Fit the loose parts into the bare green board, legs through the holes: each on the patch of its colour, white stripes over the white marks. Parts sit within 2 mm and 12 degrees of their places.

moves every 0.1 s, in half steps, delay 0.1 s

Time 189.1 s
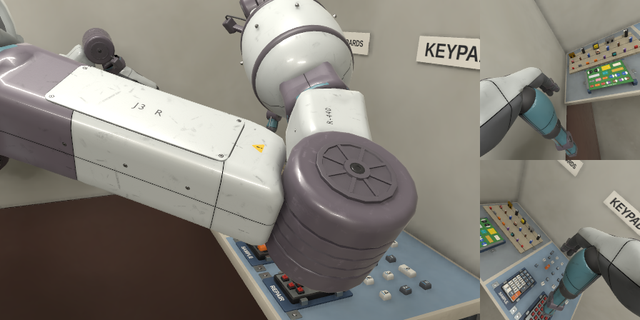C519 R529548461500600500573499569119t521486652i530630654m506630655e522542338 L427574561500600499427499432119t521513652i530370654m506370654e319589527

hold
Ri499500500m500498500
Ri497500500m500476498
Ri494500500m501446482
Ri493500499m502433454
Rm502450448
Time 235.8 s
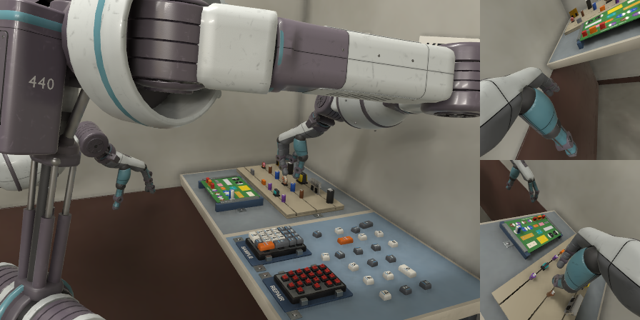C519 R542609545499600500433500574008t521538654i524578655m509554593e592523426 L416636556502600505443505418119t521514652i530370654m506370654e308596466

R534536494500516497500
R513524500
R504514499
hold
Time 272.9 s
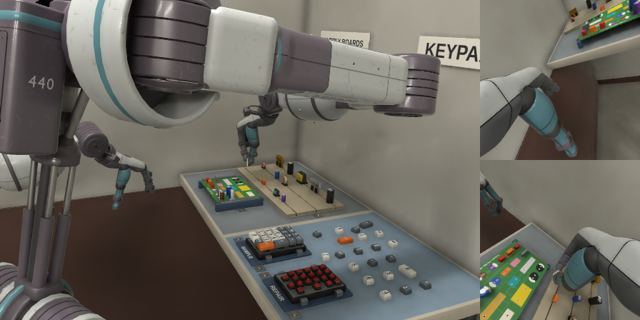C519 R507605571500600503446498584000t521543653i525570655m509555579e581529454 L416636556502600505443505418119t521514652i530370654m506370654e308596466

R463500458498424504500e490542504
R461502455500420503500e478572508
R457504450498414501500e470570521
R453506446498406501500e465544539
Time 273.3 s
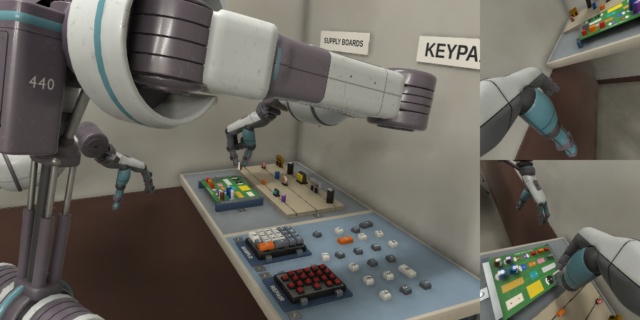C519 R499606562498600502411497546000t522543653i525570655m509556579e579536454 L416636556501600504443504418119t521514652i530370654m506370654e308597466

R450508442498400501500e459524554
R449516441497398503500e454516563
R449522444496400501500e450514567
R451528447496404501500e447512570
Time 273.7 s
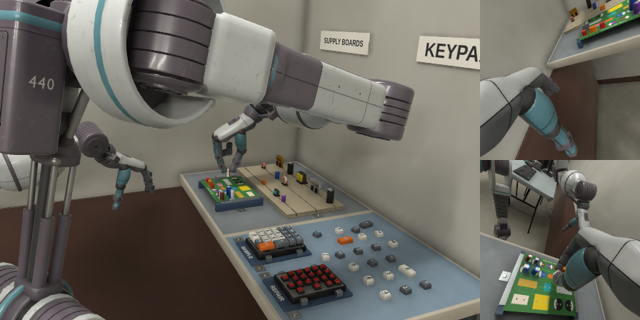C519 R490608550496600500402497480000t522543653i525570655m509556579e572543462 L416636556501600504443505418119t521514652i530370654m506370654e308597466

R463532458497426500500e455512555
R478532474497454500500e468510533
R491526489499480498500
R496516495
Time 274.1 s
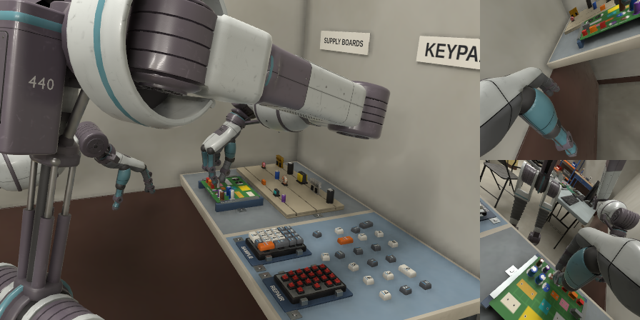C519 R484614543497600498420496440000t522543653i525570655m509556579e564545472 L416636556502600505443505418119t521514652i530370654m506370654e308597466

R499508498
hold
hold
hold
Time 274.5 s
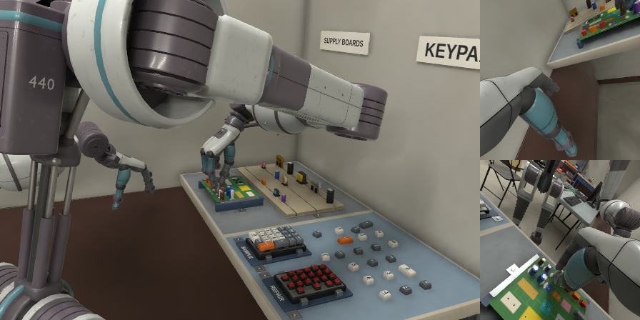C519 R484615543497600498421496439000t522543653i525570655m509556579e563546472 L416636556502600504443505418119t521514652i530370654m506370654e308597466

hold
R500502500
R500504500
R497506500
hold
R500506500500498500500
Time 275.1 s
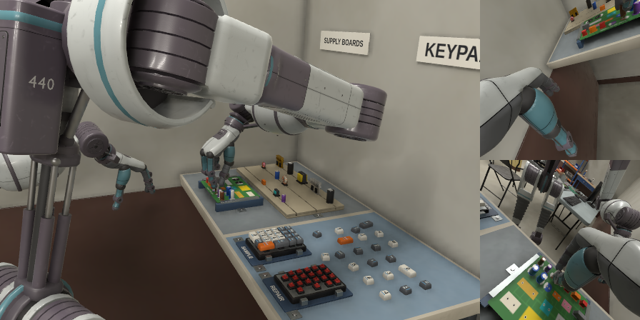C519 R483616543497600498421496439000t522543653i525570655m509556579e563546472 L416636556502600504443505418119t521514652i530370654m506370654e308597466

R502506499
hold
R500504500
hold
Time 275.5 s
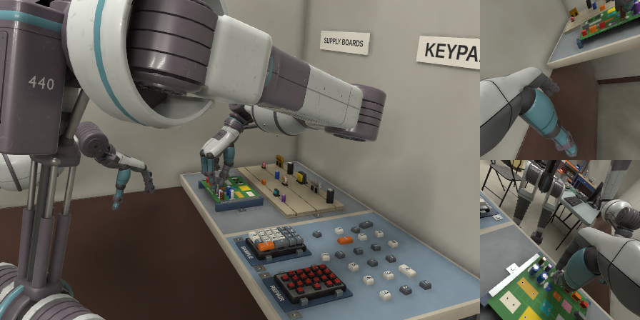C519 R483616542497600498421496438000t522543653i525570655m509556579e563547472 L416636556502600505443505418119t521514652i530370654m506370654e308597466

hold
hold
R500498500t503509497i501491497
R500494500
hold
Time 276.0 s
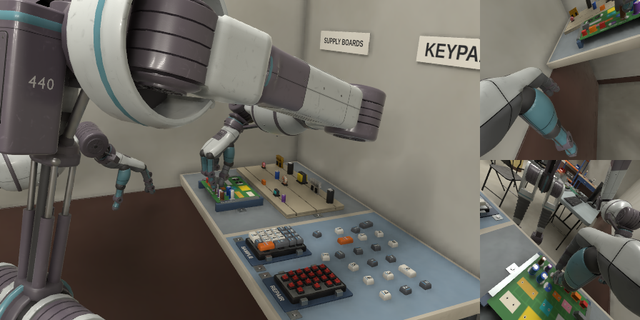C519 R483616543497600498421496438000t522543653i525570655m509556579e563547473 L416636556502600504443505418119t521514652i530370654m506370654e308597466

hold
hold
R503500500500498500500
R503500500500496500500
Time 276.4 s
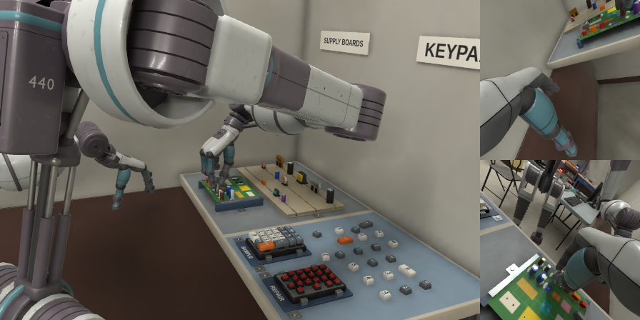C519 R483616543497600498421496438000t523543653i525570655m509556579e563546473 L416636556502600504443505418119t521514652i530370654m506370654e308597466

R503502500
R500504500
R500506500
R500506500
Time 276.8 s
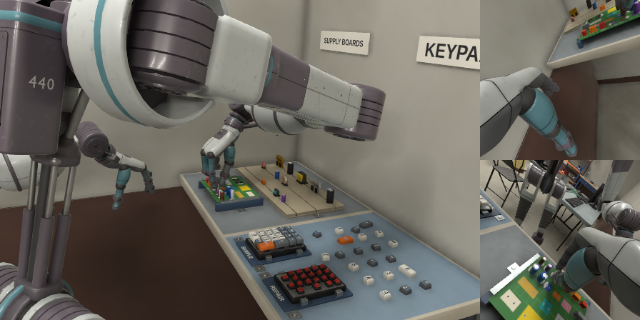C519 R484616543497600498423496437000t523543653i525570655m509556579e562547473 L416636556502600504443505418119t521514652i530370654m506370654e308597466

hold
hold
R500498500
R500494500
hold
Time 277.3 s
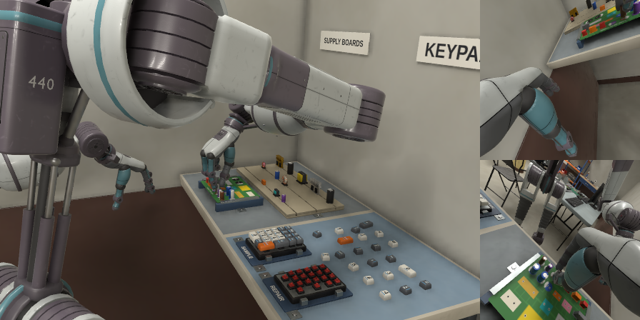C519 R484616543497600498423496437000t523543653i525570655m509556579e562547473 L416636556502600504443505418119t521514652i530370654m506370654e308597466

R500496500
hold
hold
R500500500500504500500t500509498i501490497
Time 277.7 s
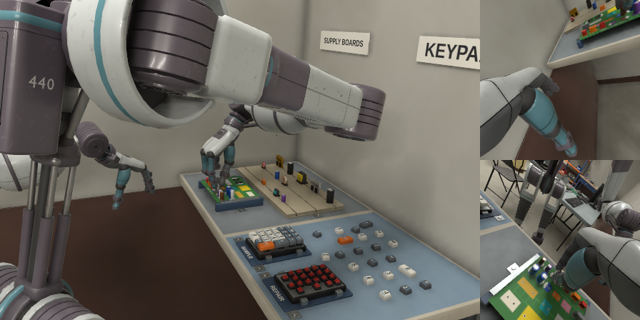C519 R484616543497600498422496437000t523543653i525570655m509556579e562547473 L416636556502600504443505418119t521514652i530370654m506370654e308597466

R499502498498510501500
R499504498
R499506498
R500506500
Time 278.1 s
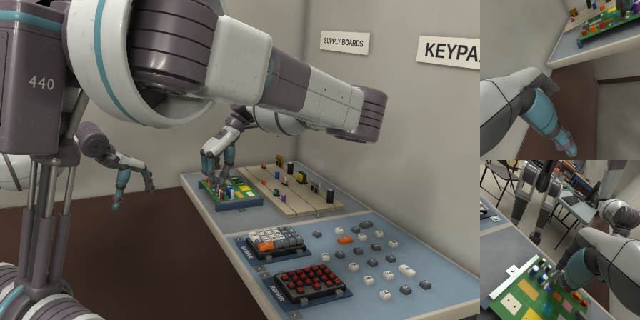C519 R484616542497600497420495440000t522543653i524570655m509556579e563547472 L416636556502600504443505418119t521514652i530370654m506370654e308597466

R500506500
hold
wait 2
R500504500t501505499i501495499
R500508500t499500500i500499500
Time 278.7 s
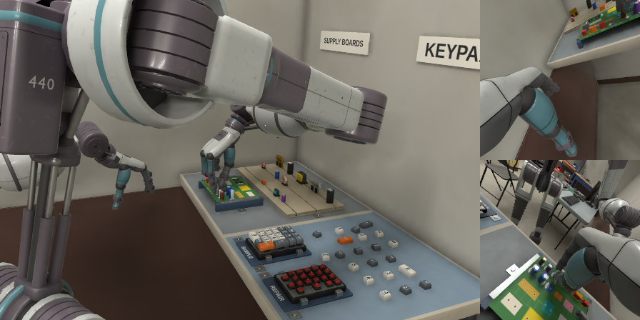C519 R484617542497600497420495440000t522543653i524570655m509556579e563548472 L416636556502600505443505418119t521514652i530370654m506370654e308597466

Rt500499500i500501500
R500500500
Rt501499500i500501500
Ri500501500
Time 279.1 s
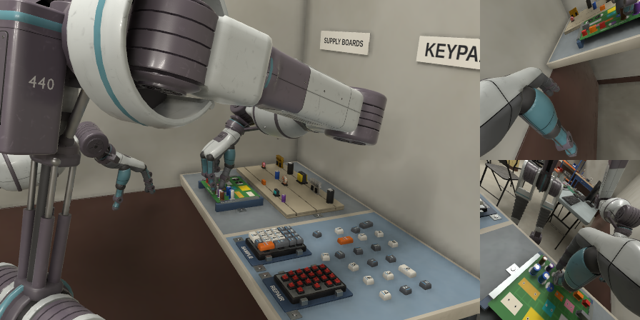C519 R483618542497600497420495440002t522541653i524571656m509556579e563548472 L416636556502600504443505418119t521514652i530370654m506370654e308597466

Rt500496500i499504500
hold
Ri500504500m500500502
Rt500502500i500501500m500498505
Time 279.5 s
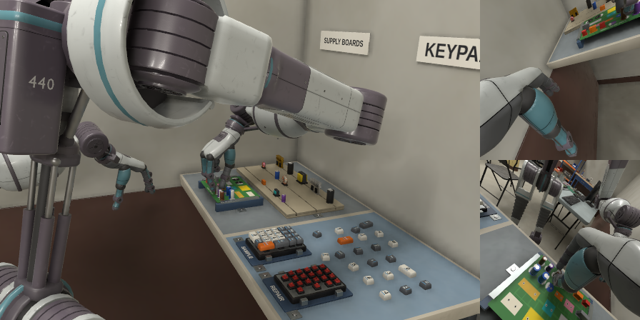C519 R483618542497600497420495440006t522538653i524574656m509556579e563548472 L416636556502600504443505418119t521514652i530370654m506370654e308597466

R503486503502506499500t500499500i500503499m500499509e509486498
R509468508502514499500t500496500i499506499m500500506e518478493
R530458522502542499500m500500503e534478468
R553468536500574500500t499498500m500500503e550486441
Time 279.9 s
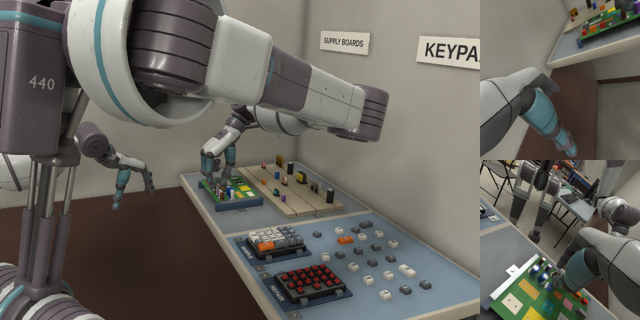C519 R484615543497600498417497444009t522537653i524578655m509555587e564546471 L416636556502600505443505418119t521514652i530370654m506370654e308597466

R570478548500598500500m500500503e558488423
R574488552500606500500e557490419
R573494554502606499500m500500503e550488423
R571498555502606499500e543482431
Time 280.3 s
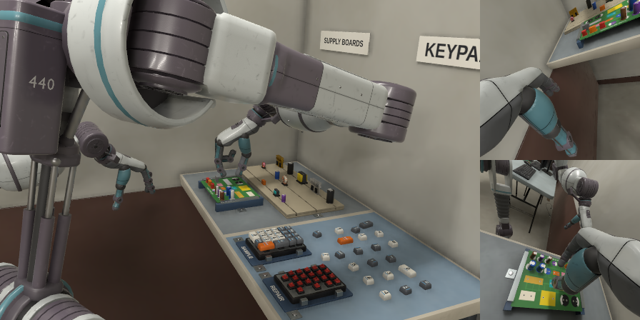C519 R496610552498600499400498499013t521535653i523582655m509555590e574543459 L416636556502600504443505418119t521514652i530370654m506370654e307596466

R567502550502600499500e537478445
R562508547502592499500m500500502
R558514543502586499500e514510464
R556520544503586497500e496558464
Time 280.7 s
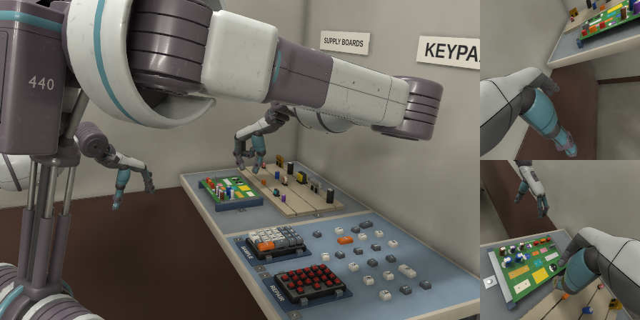C519 R509610562499600499422500563013t521535653i523582655m509554592e581539448 L416636556502600504443504418119t521514652i530370654m506370654e307597466

R555528542502582499500e480594467
R540536528502560499500e477582480
R524532516503534497500
R509522508502514496500
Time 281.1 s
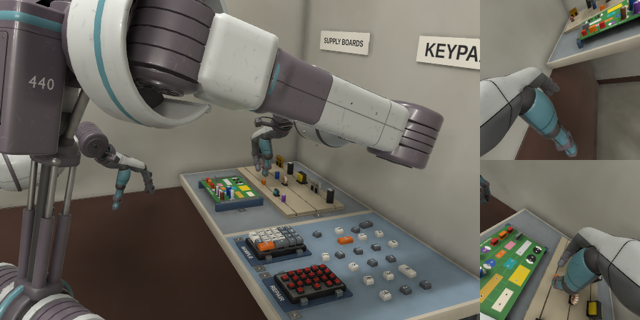C519 R519615570499600499464500593013t521535653i523582655m509554593e579552443 L416636556502600504443504418119t521514652i530370654m506370654e308597466

hold
hold
hold
R500510500
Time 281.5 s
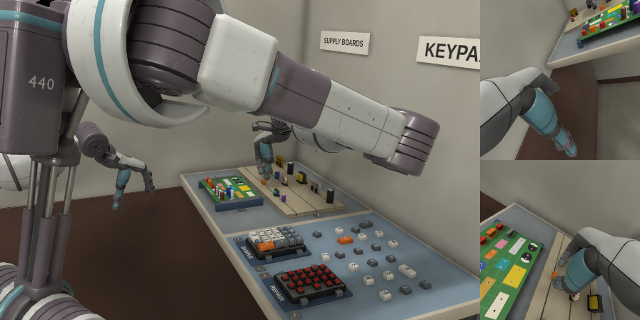C519 R521618571500600500470500595013t521535653i523582655m509554593e578554443 L416636556502600505443505418119t521514652i530370654m506370654e308596466

R500516500500502500500
R499522498
R500518500
R500516500
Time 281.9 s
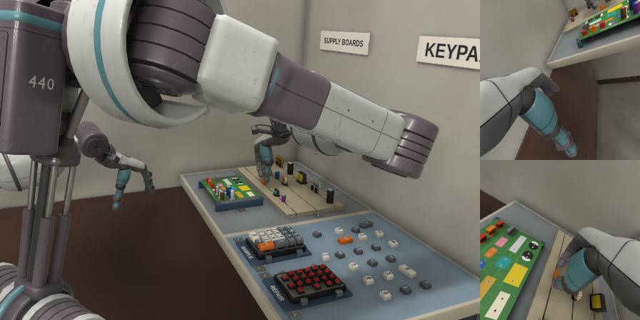C519 R520620571500600500471500596013t521535653i523582655m509554593e577556443 L416636556502600504443505418119t521514652i530370654m506370654e308597466

R500512500
hold
hold
hold
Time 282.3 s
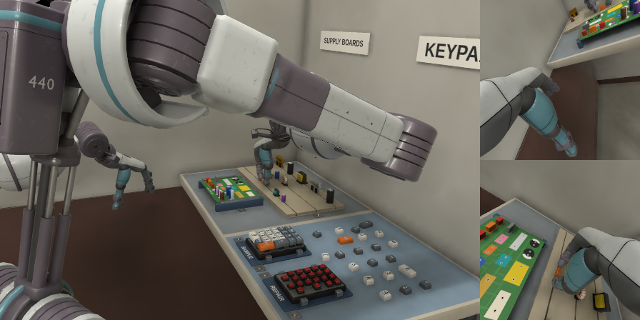C519 R521623571500600500471500596013t521535653i523582655m509554593e577557443 L416636556502600504443505418119t521514652i530370654m506370654e308597466

R500502500t500502500i500499500
Rt501505500i501495500
Ri501492500
Rt500505500i500495500
Rt500504500i500495500
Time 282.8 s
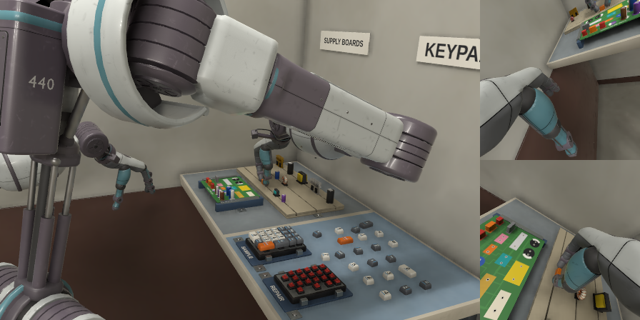C519 R521623571500600500471500596006t522539653i524576655m509554593e577557443 L416636556502600504443505418119t521514652i530370654m506370654e308597466

Rt500501500i500499500
Rt501504498i501495498m500500498
Rt501508497i502492497m500499496
Rt501509497i502491497
R499488498i501492498m500500496
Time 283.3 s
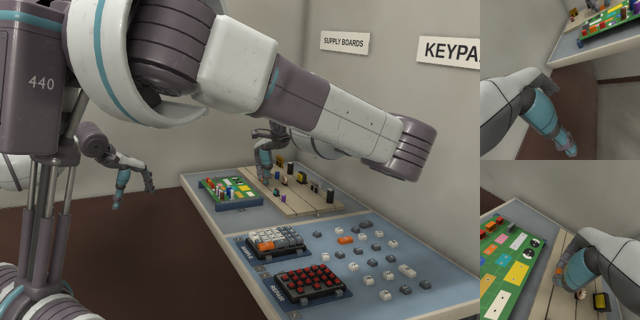C519 R521623571500600500471500596003t522541653i524575654m509554591e577557443 L416636556502600504443505418119t521514652i530370654m506370654e308597466

R495466497m500500496
R473448487m500500496
R437442467501502502500m500500496
R404454450e503500495
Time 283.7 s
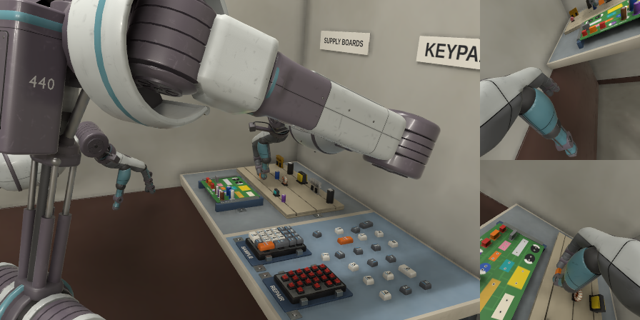C519 R517616569500600500471500596003t522541653i524575655m509554586e578555442 L416636556502600505443505418119t521514652i530370654m506370654e308596466

R388472441m500500496e496512498
R391496441500502500500e487524503
R402514447m500500496e481534503
R426526461e483534502
